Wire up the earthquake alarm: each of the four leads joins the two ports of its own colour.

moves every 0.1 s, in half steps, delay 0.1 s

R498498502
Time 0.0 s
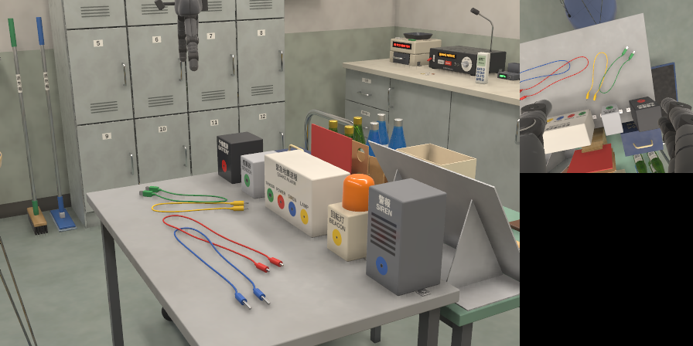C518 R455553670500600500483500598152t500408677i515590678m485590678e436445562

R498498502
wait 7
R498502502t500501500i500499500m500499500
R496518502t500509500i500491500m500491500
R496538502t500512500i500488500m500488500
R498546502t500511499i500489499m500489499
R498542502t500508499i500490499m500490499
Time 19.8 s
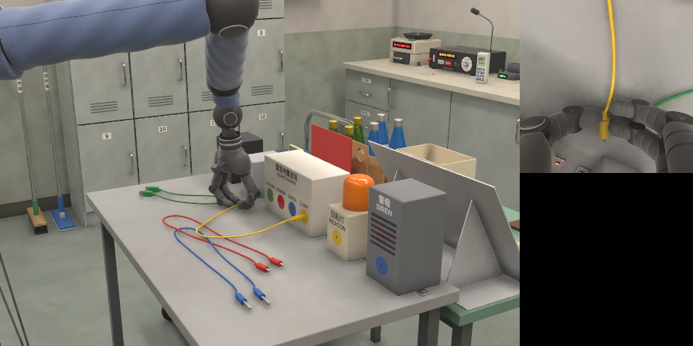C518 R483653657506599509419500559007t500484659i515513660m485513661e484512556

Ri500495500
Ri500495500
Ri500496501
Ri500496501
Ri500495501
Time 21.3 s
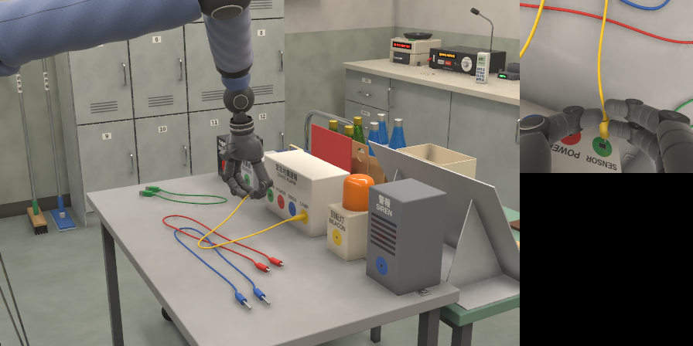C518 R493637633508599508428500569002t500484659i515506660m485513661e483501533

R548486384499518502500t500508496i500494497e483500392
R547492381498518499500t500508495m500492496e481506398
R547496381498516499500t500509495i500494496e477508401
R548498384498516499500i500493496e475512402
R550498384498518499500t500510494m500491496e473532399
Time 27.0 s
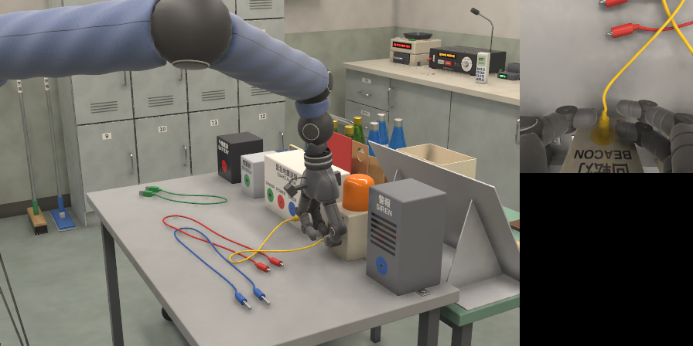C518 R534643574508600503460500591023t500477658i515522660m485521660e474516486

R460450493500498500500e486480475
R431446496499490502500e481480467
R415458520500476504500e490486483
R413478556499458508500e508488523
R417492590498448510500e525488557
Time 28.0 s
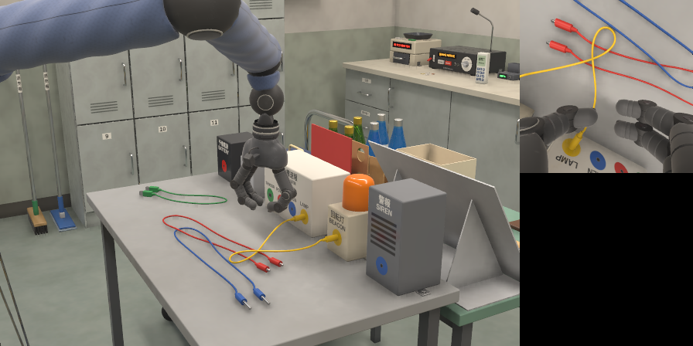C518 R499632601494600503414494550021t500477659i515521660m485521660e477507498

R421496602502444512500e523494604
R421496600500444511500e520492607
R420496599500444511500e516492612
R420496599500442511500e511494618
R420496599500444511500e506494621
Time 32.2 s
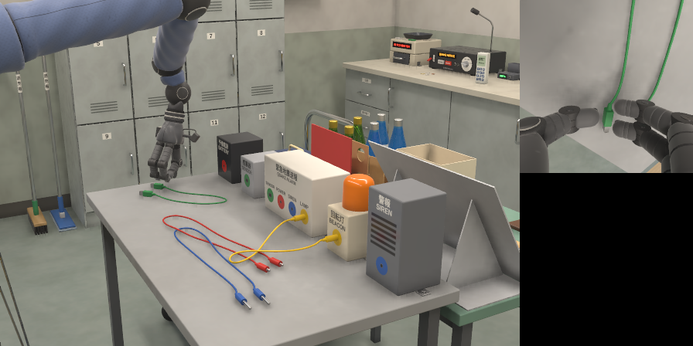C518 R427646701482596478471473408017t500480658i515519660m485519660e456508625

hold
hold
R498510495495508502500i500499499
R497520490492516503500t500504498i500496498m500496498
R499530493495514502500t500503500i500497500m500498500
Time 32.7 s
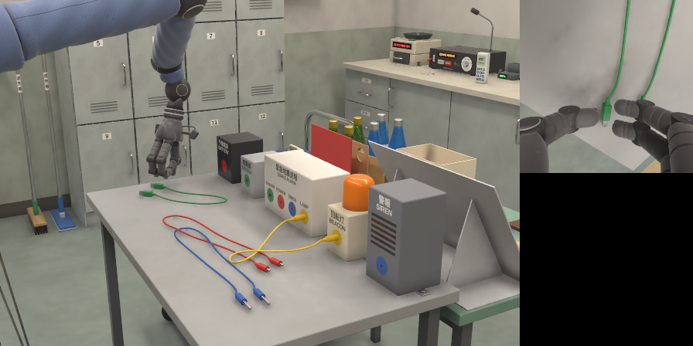C518 R427645701481595475470470410017t500479658i515519660m485519660e455508626

R501528498t500505498i500496499m500495498
R496518499t500500501i500500501m500500501
hold
hold
hold
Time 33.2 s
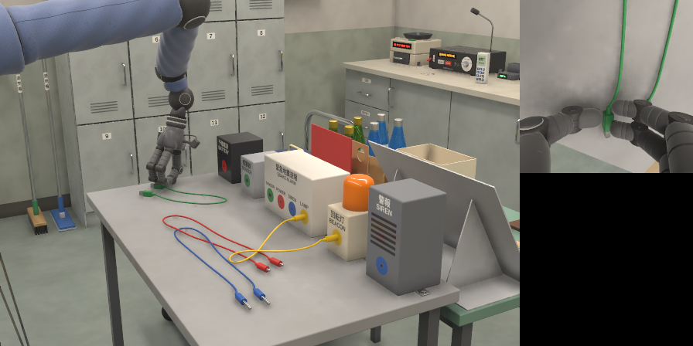C518 R427650700478594474465468412011t500483658i515516660m485516659e456514626

Rm500502502
hold
R498502495m500502503
R494502487
R491504484501500498500
R493508484506500496500m500503504
R496508490513500494500e520498471
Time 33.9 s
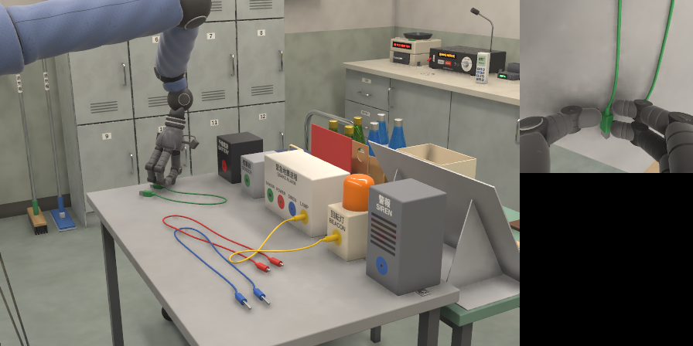C518 R426650698478594474465468412012t500482658i515516660m485517660e457513625

R495506491516500493500
R495508491520500493500m500498499
R494508493523500490500m500498498
R496506494521500491500t500500501
Rm500497498
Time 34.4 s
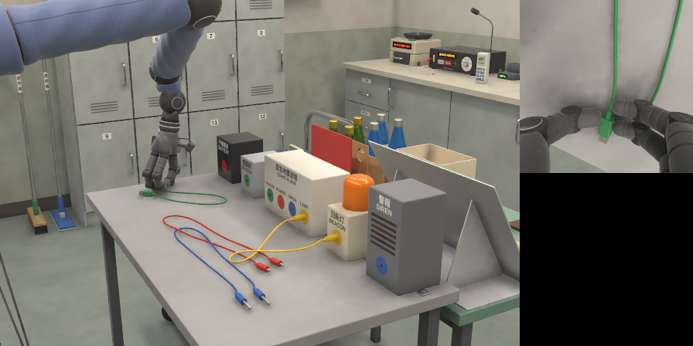C518 R425652697485598490463485408013t500482657i515516660m485518662e464512614

Rt500499502m500497498
hold
Rm500497498
hold
Ri500496500m500498499
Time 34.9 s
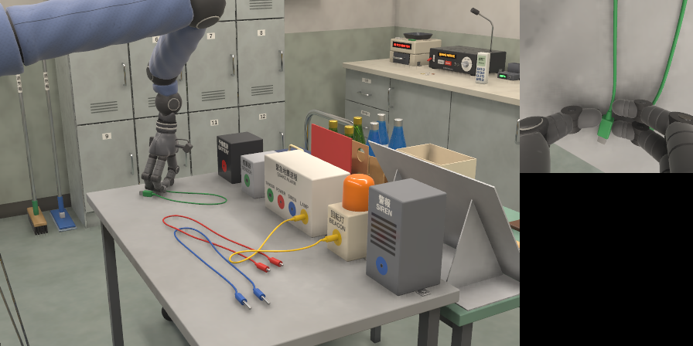C518 R425653696487599494463490408012t500482658i515516660m485517660e466512611

Rt500499501i500495500m500499500
hold
Ri500495500
Ri500495500
Ri500495500
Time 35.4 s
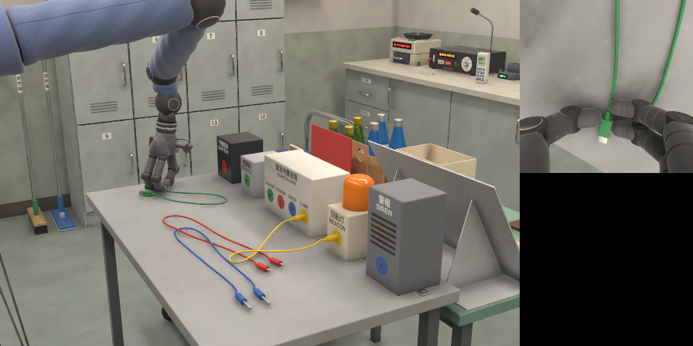C518 R425653696487599494463490408011t500482658i515513660m485517661e466512611

Ri500495500
Ri500495500
Ri500495500m500499499
Ri500495500
R497502501i500495500
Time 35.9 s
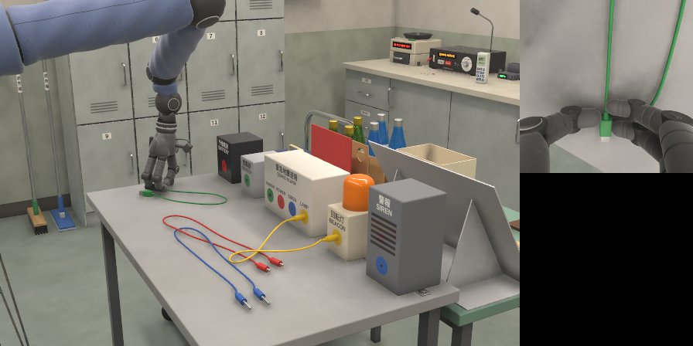C518 R425653696487599494463490408009t500482658i515508660m485518661e466512611

Ri500495500
Rt500504499i500497499m500496498
Rt500513493i500491494m500489494
Rt500521487i500485489m500482490
Rt500523486i500483489m500480489
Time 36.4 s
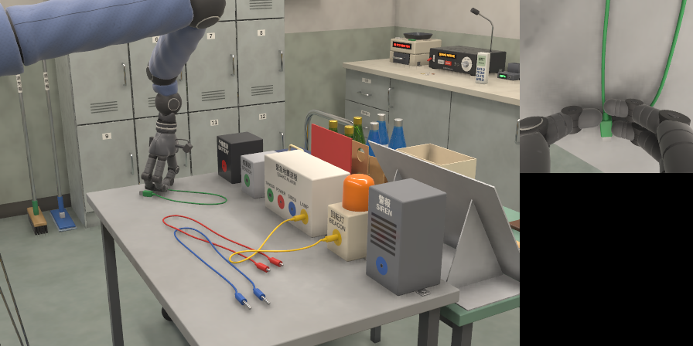C518 R425653696487599494463490408005t500483657i515506659m485517660e466512611

R498496499i500483489
R499478497500502500500
R501458496500508500500i500484490m500480490
R512450492503524499500
R523454485504542495500t500522485i500482489m500479489
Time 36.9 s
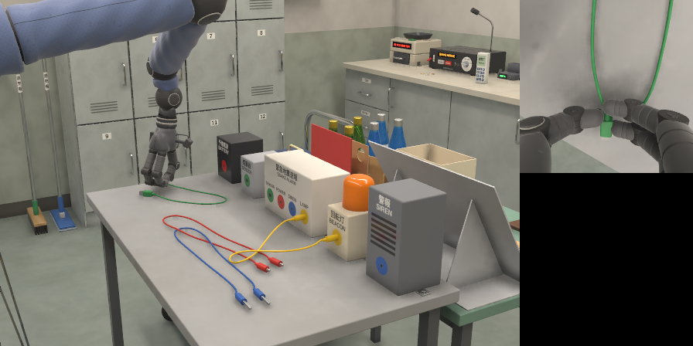C518 R426648696486599495459490409003t500485658i515504659m485517660e467510609

R534464479505556493500
R537472478507562494500e530502436
R537478476506564496500
R537480478503564497500
R539486477501564496500
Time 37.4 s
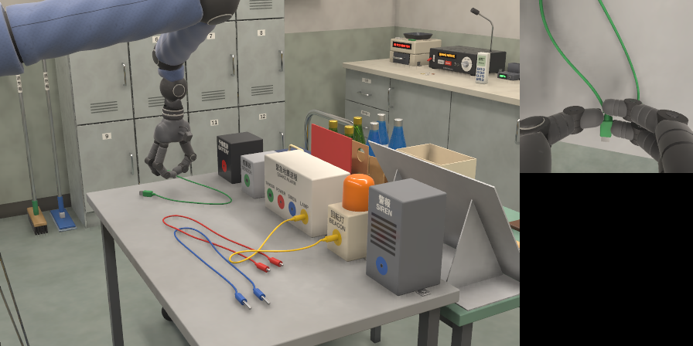C518 R435640690492599506418497443003t500485658i515504659m485516660e474509593

R539488477501564496500
R539490477501564498500e518512455
R540490475501564498500e512508464
R541492478501564498500e511510466
R542494476501564498500e511514468
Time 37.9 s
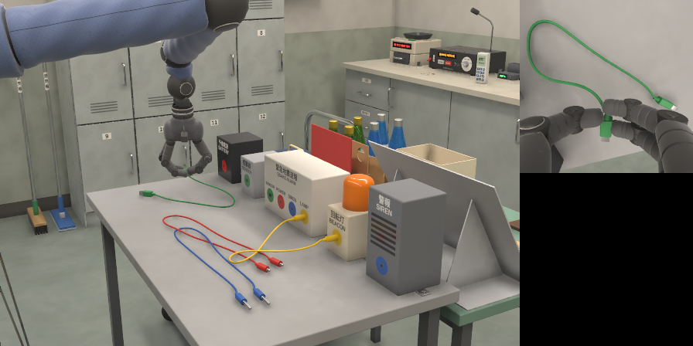C518 R447637684499599510400499498003t500485658i515504659m485516660e479511581

R542494476500564500500
R542494476498564499500
R542494476498564499500
R541494478500564500500e506514481
R542498476500564500500e506512481
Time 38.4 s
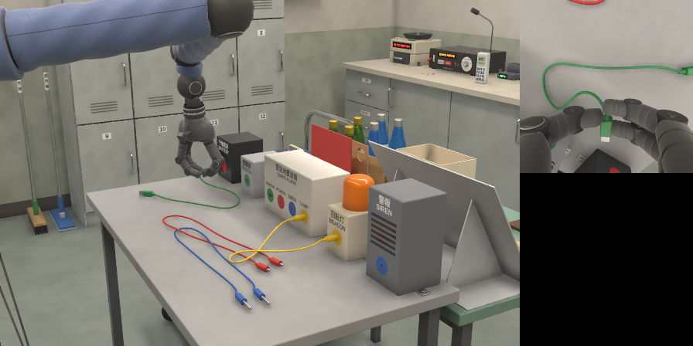C518 R459636678505599509416500554003t500485658i515504659m485516660e482514573

R543500478498562499500e506510481
R549508485498556499500e505516487
R554518494500548500500
R548526504501530498500
R536530512
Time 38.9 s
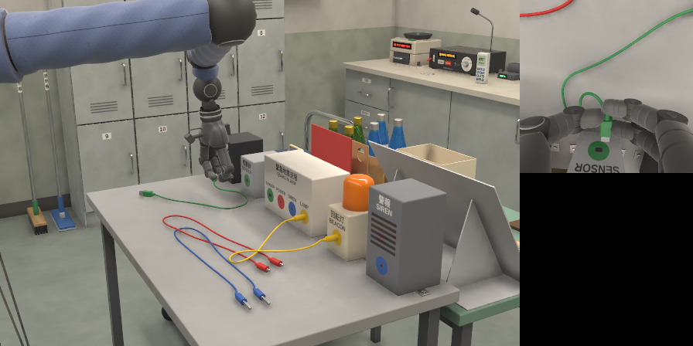C518 R472639674508600505453500588003t500485658i515504659m485516660e483518569

R519520512
R505506504500500500500
hold
hold
hold
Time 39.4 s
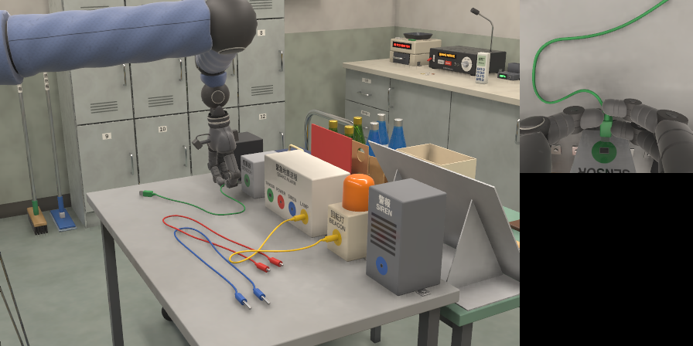C518 R476643675509600505455500589003t500485658i515504659m485516660e483521570

hold
R505498504501500492500
R512496509501500487500
R513496510501500486500
R512498509503500486500
R509502506
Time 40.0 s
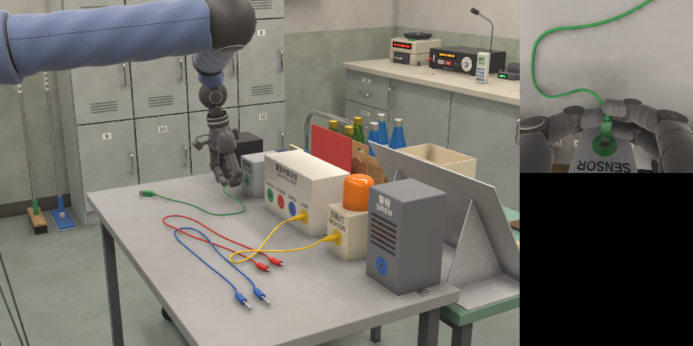C518 R478643676516599505456502590003t500485658i515504659m485516660e482521572

R507504505
R509502506
R510500508
hold
hold
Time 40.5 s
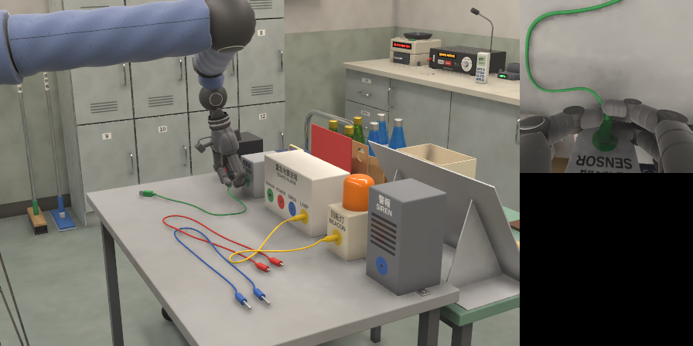C518 R481644678519598506456503590003t500485658i515504659m485516660e482521573

hold
R507496505
R512496509e498494506
R515496510e497498512
R517496511
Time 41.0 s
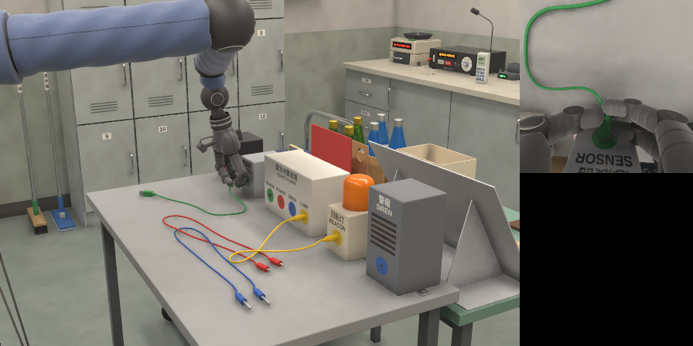C518 R482644679519598506456503590003t500485658i515504659m485516660e482521574

R513498510
hold
R504498506
R497498501
R496498500
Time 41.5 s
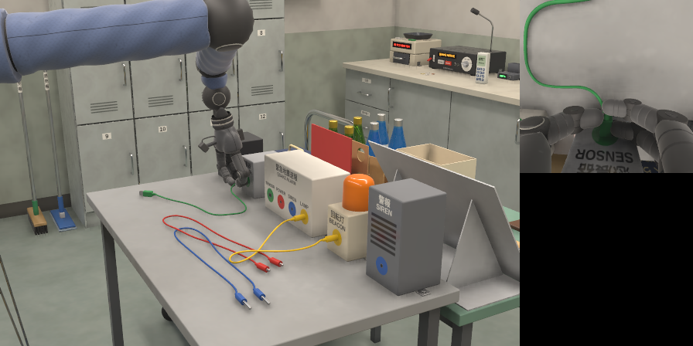C518 R483644679519598506456503590003t500485658i515504659m485516660e482521574

R494498500
R497498503
R499498504
hold
hold
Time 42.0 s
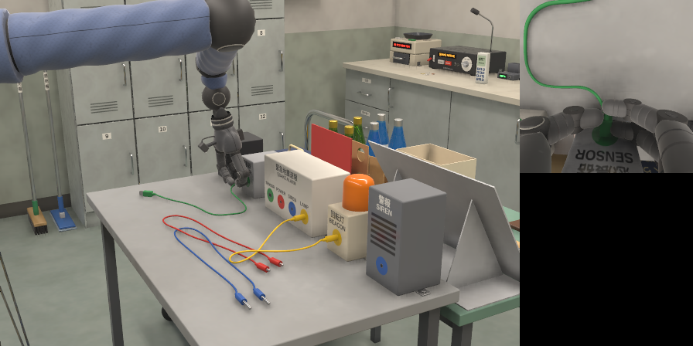C518 R483644679519598506456503590003t500485658i515504659m485516660e482521574

Rt500521486i500485490m500481489
Rt500510493i500498496m500490494
Rt500497499i500512500m500501498
Rt500493501i500516501m500505500
R499498502t500493501i500516502m500506500
Rt500494501i500510502
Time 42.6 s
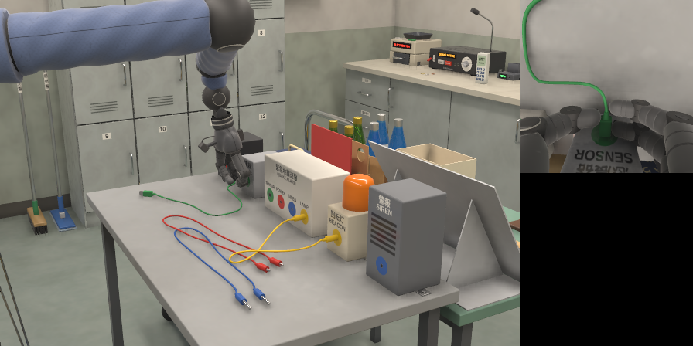C518 R483644679519598507456503590015t500480658i515516659m485519660e482521574

Rt500498500i500503500m500502500
hold
R493484497t500501500i500499500m500499500
R481464493
R460452486498492499500
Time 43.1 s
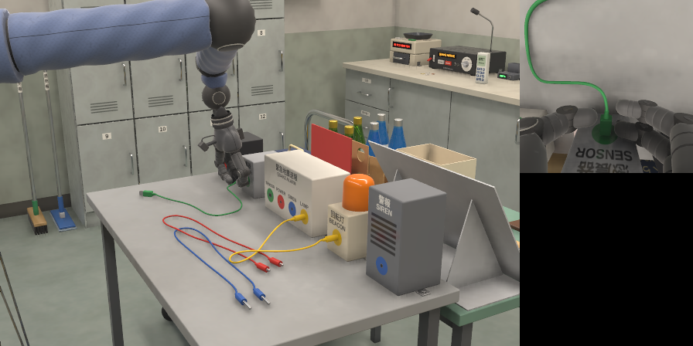C518 R482642679519598507456503590022t500477659i515521660m485521660e482520574

R437452479497480503500e500470485
R429462483497464507500e501472477
R436476492496448509500
R445490502495440513500
R454494508495436513500
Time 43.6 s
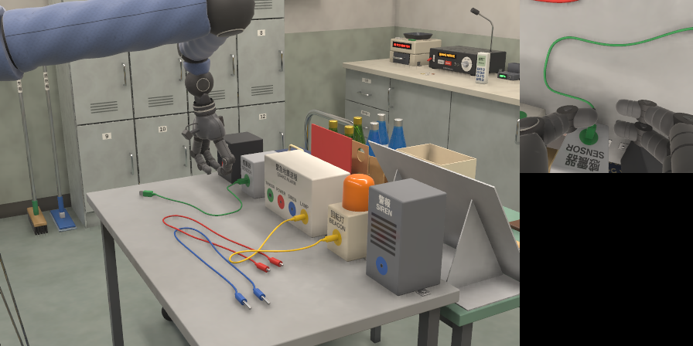C518 R468633675512599509431502573021t500477659i515521660m485521660e482513569

R457494511495436513500
R458494509495436513500e497494514
R457496511495436513500e494490519
R457496511495436513500e492488525
R455498510495436513500
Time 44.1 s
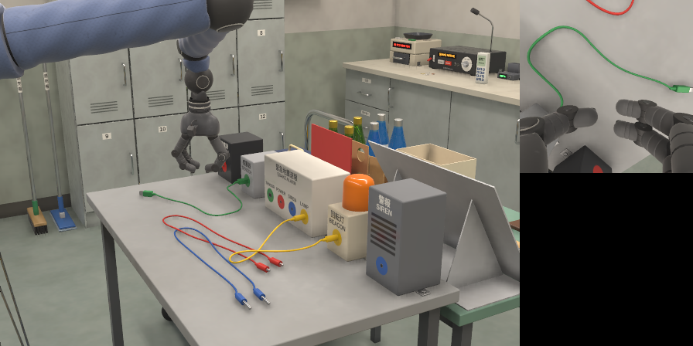C518 R456633677496600507403494523021t500477659i515521660m485521660e481511571

R457494511496436511500
R458496509496436511500
R455496510495436513500
R455496510495436513500e480482556
R454496512496436511500
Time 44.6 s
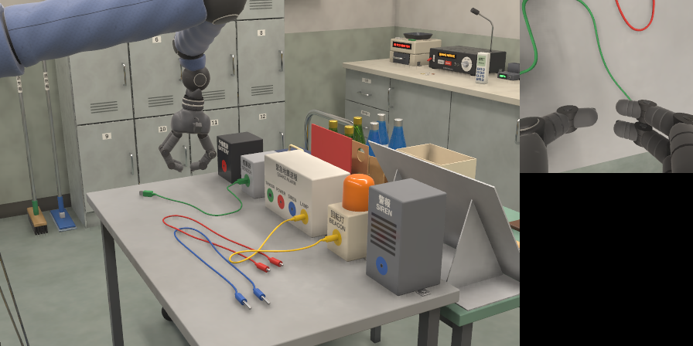C518 R445632679483599496407483466021t500477659i515521660m485521660e478507581

R457498511496436511500
R455500510495436513500
R455500510496436511500
R450504512496436511500
R445516513496440511500e453488585
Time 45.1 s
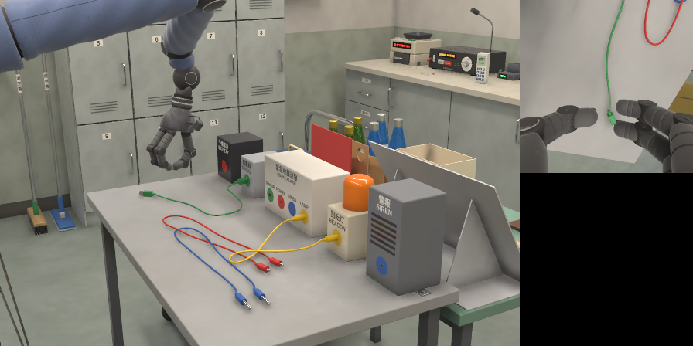C518 R434632682479596481443473422021t500477659i515521660m485521660e471502598

R443532514496446509500
R448542512498462506500
R460548508499482504500
R477538504
R489520500
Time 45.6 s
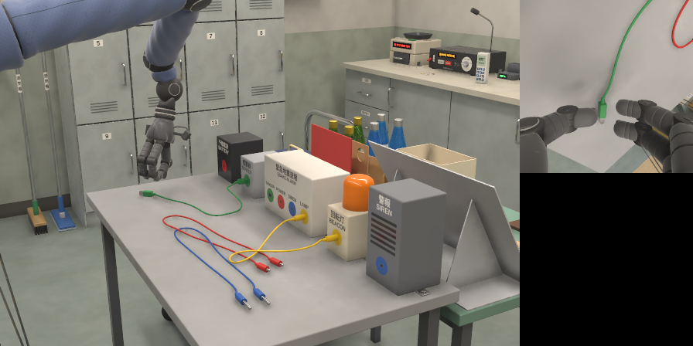C518 R422642684481594472475467409021t500477659i515521660m485521660e462503615

hold
hold
hold
R497514501
R498530499t500506497i500495498m500495498
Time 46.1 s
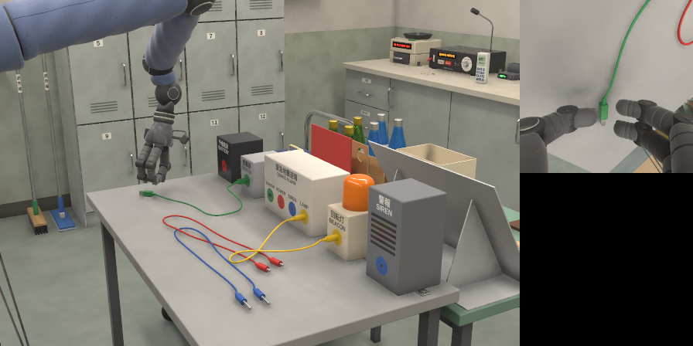C518 R422644684481594472474468409021t500477659i515521660m485521660e462505616

R496536499t500503500i500497500m500497500
R496528500t500505497i500495498m500496498
R497514501t500512494i500489495m500490496
Rt500501500i500499500m500499500
R498500499t500506498i500494498m500494498
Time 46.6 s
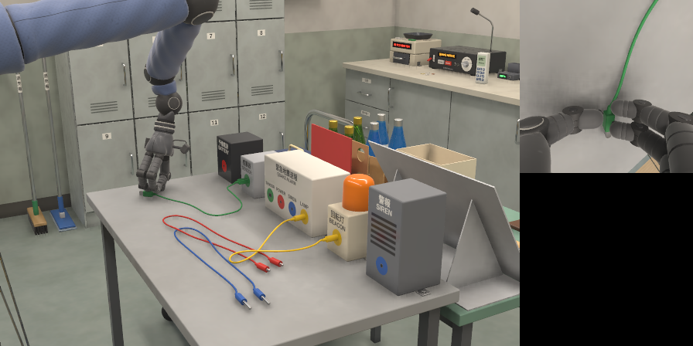C518 R421651684481594472474468409003t500487654i515512657m485513657e462510618

Rt500494504i500505503m500504503
R496500499t500496503m500505504
R495500491m500506505
R493502484i500502501m500506505
R493504484503500497500
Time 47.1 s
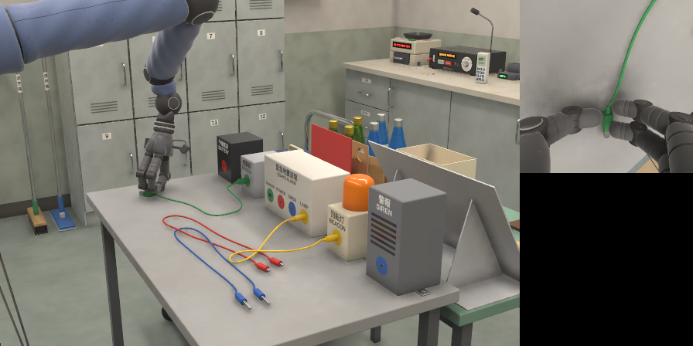C518 R421650683481594472474468409010t500483658i515516659m485514657e462510617

R494508487509500495500m500506505
R495508491515500495500m500501502
R496506494519500495500m500498499
R496508494522500494500m500497498
R496506494524500493500m500497498
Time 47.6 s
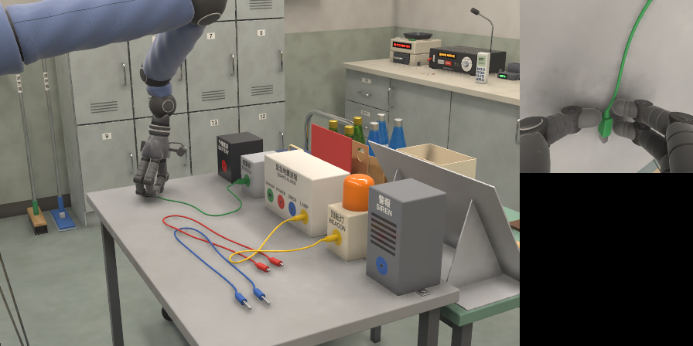C518 R421652681485597484473480406013t500482658i515517660m485519662e467510609

R496504494517500496500
Rt500499501
R497502501t500499502i500500501
hold
hold
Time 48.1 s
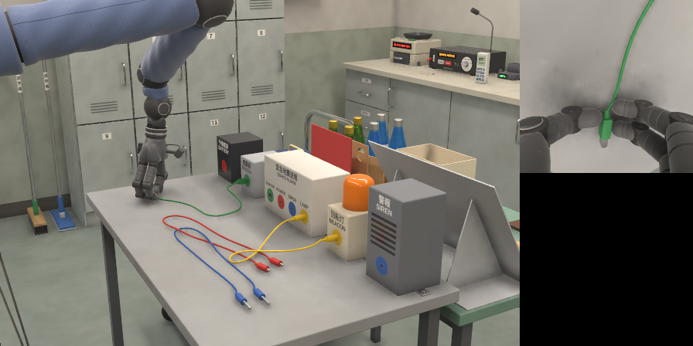C518 R420653680488599493473490404011t500483658i515517660m485517661e471511602

Rt500498502
hold
Rt500493502i500504500m500503499
Ri500505500m500504499
Rt500492502
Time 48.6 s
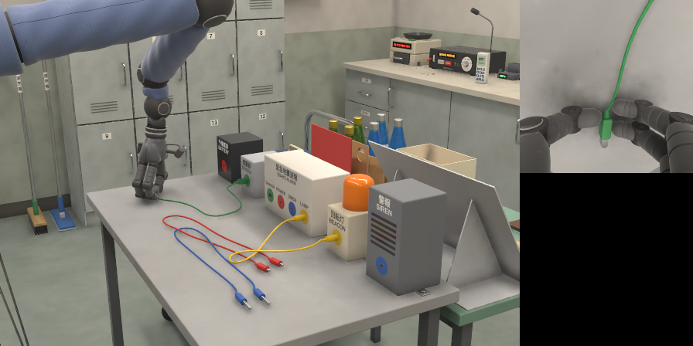C518 R420653680487599493473490404014t500482658i515518660m485518660e471511602

Rt500493503m500501500
R497494501i500500501
R497480501t500494503i500499500e499484497
R497468501
R497464501t500502499
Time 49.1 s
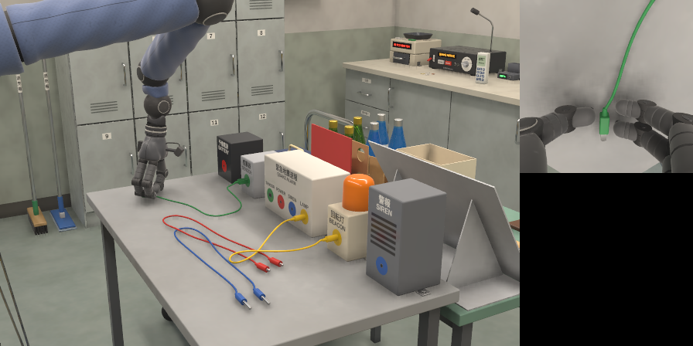C518 R420650680487599493473490404024t500474660i515521660m485520660e471509601

R497472501t500504499
R497486501t500504499
Rt500503499
hold
hold
R499500504488500502500t500502499i500498499m500499500
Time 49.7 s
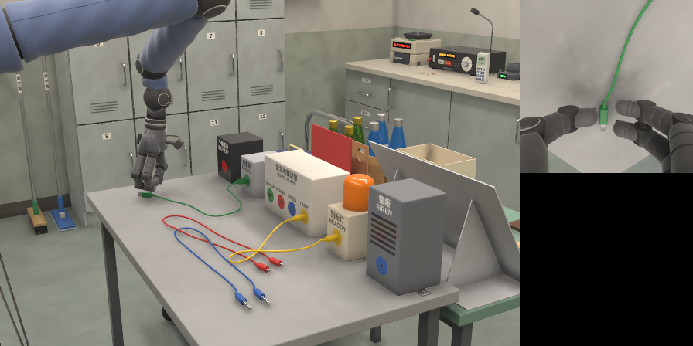C518 R420646680487599493473490404020t500478659i515520660m485520660e470506601

R499502508479500504500t500509495i500492496m500493497
R499504513471500508500t500502499i500498499m500498500
R501508513471500508500t500509496i500492497m500492497
R499516508481500505500t500498503i500501502m500500502
R499524504490500503500t500504499i500496499m500496499
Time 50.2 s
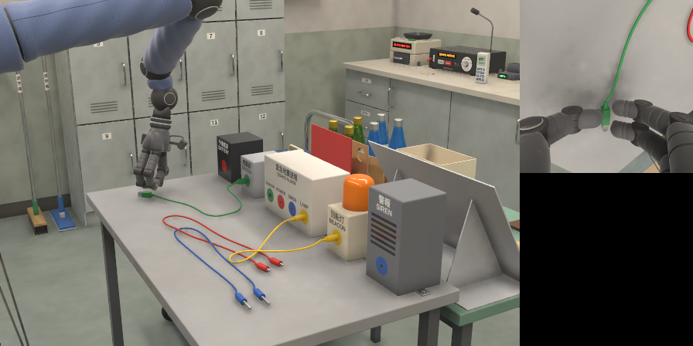C518 R421647682482595476474472408009t500484656i515515658m485516658e464507613

R498516499t500496503i500503502m500503502
hold
Ri500503502m500503503
Rm500503503
Rm500503503
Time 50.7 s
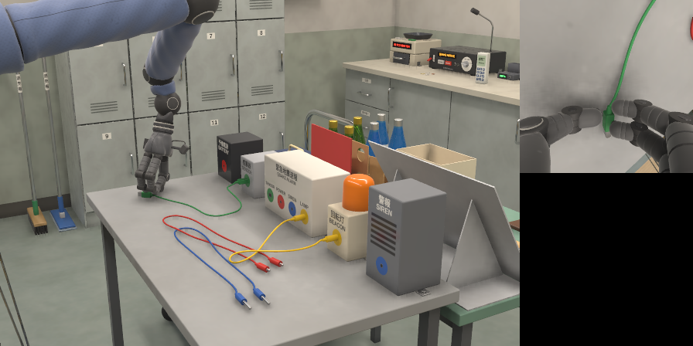C518 R421650682481594471474467409011t500482658i515516660m485516659e462510617

hold
R498502495m500502503
R494502487m500502503
R494504483503500497500
R495508485508500497500m500503504
R495508491512500496500
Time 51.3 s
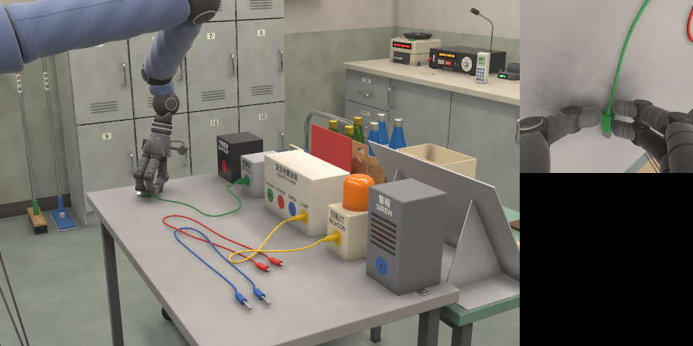C518 R420651680482594473474469409013t500482659i515516660m485518661e463510615

R497506492517500496500m500499500
R497506492522500494500m500498498
R497508492524500493500
R495506496520500493500m500497498e520498461
R496504499512500496500m500497498
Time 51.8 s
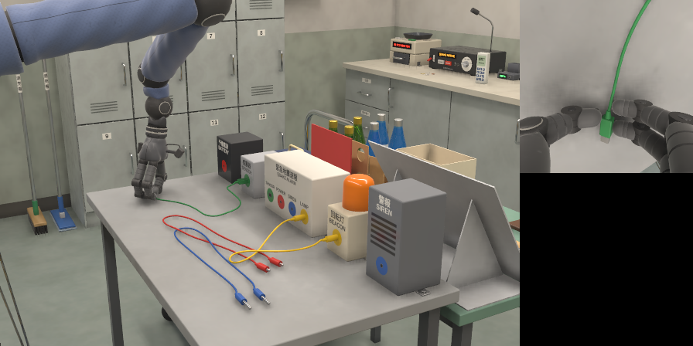C518 R420652679487599490473487405013t500482658i515516660m485519661e470510604

hold
Rm500497498
Rt500499501
Rt500498501i500495500m500499499
hold
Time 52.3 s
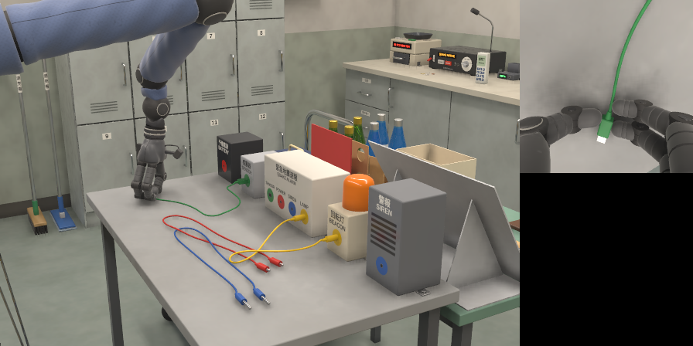C518 R420653679488599493473490404012t500483658i515517660m485517660e471509601

hold
Rt500499501i500495500
hold
Ri500495500
hold
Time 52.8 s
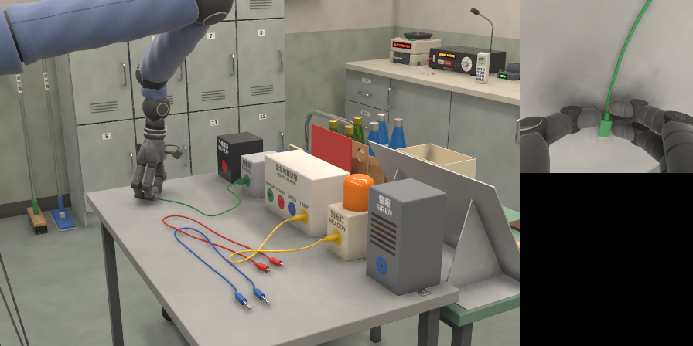C518 R420653678488599493473490404010t500482658i515511660m485517660e471509601

Ri500495500
hold
Ri500495500m500500501
hold
Ri500495500
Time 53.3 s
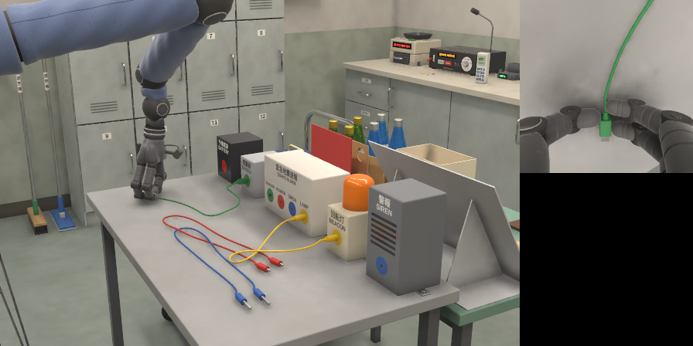C518 R420653678488599493473490404009t500481658i515508660m485518660e471509601

Rm500499499
Rt500504499i500497499m500496498
Rt500513494i500491495m500488494
Rt500521488i500485490m500482490
R498490499t500523486i500482489m500480489
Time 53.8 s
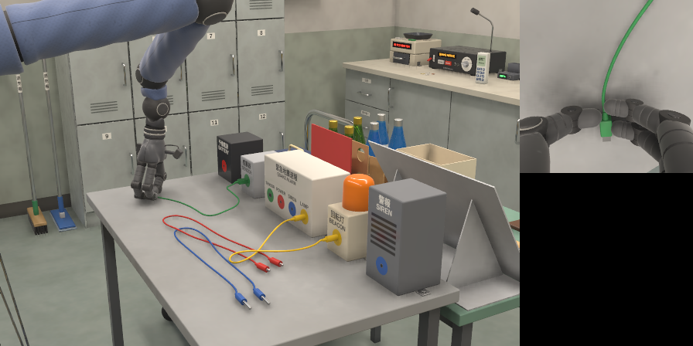C518 R420653679488599493473490404006t500483658i515506659m485517660e471509601

R499468497i500483489
R509450493501512498500i500484490
R524446484503532497500t500518489i500486492m500482491
R536452474505548498500t500516490i500488493m500484492
R547458469506556496500
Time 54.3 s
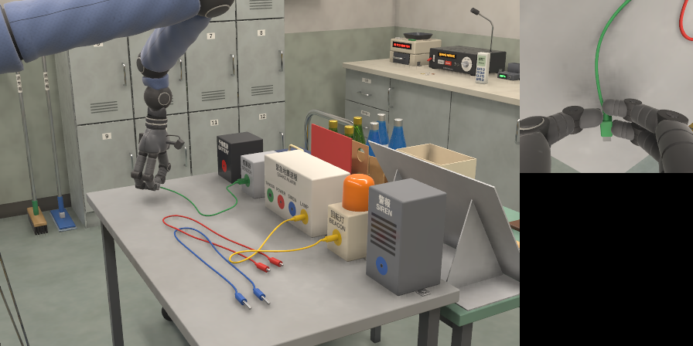C518 R423644676488599497459492409004t500484658i515504659m485517660e473505595

R551462469506560496500t500519488i500486491m500482491e528496412
R553466469504564495500t500521486i500484489m500480489e524496417
R552474467503564497500t500523484i500482488m500478488e520498422
R553480465503562497500
R555484466501562496500
